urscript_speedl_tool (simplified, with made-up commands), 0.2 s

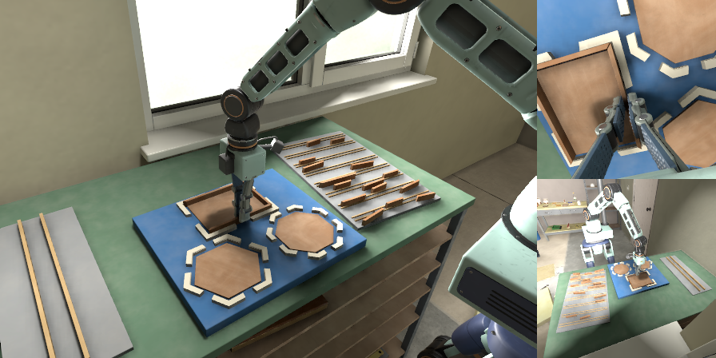R -41 565 711, 0 100 0, 59 0 -81, 9. Base. Camera 620, 2 55 83, 100 -4 0

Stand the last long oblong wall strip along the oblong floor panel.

speedl(in_tool([0.000, 0.000, 0.000, 0.00, 0.00, 0.00]), a=5)
rq_move(225)
set_base([0.000, 0.000, 0.00])
